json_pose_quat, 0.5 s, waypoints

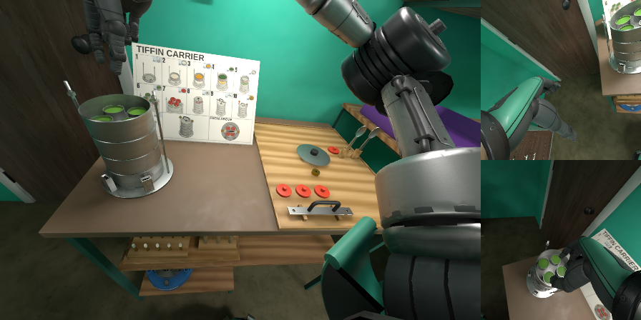R 567 -61 300, -7 26 -96, 97 25 0, 29, tips 15 16 124, 15 77 126, 6 43 74, -10 40 66, -22 39 60. L 458 244 247, 0 0 -100, -100 0 0, 96, tips 15 12 123, 21 -106 124, 4 -106 125, -13 -107 122, -28 -104 102. Base. Head -35 29. Camera 185 -52 394, 57 -50 -65, -56 -82 15
{"right": {"position": [0.567, -0.061, 0.300], "rotation": [0.108, -0.606, -0.784, -0.082], "gripper": 0.029, "thumb": [0.015, 0.016, 0.124], "index": [0.015, 0.077, 0.126], "middle": [0.006, 0.043, 0.074], "ring": [-0.010, 0.040, 0.066], "little": [-0.022, 0.039, 0.060]}, "left": {"position": [0.458, 0.244, 0.247], "rotation": [0.001, 0.707, -0.707, 0.000], "gripper": 0.096, "thumb": [0.015, 0.012, 0.123], "index": [0.021, -0.106, 0.124], "middle": [0.004, -0.106, 0.125], "ring": [-0.013, -0.107, 0.122], "little": [-0.028, -0.104, 0.102]}, "base": [0.000, 0.000, 0.000], "head": [-0.613, 0.513]}

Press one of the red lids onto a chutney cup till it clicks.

{"right": {"position": [0.551, -0.086, 0.313], "rotation": [0.109, -0.606, -0.784, -0.079], "middle": [0.006, 0.043, 0.073], "little": [-0.021, 0.039, 0.060]}, "left": {"position": [0.458, 0.244, 0.246]}, "head": [-0.611, 0.513]}
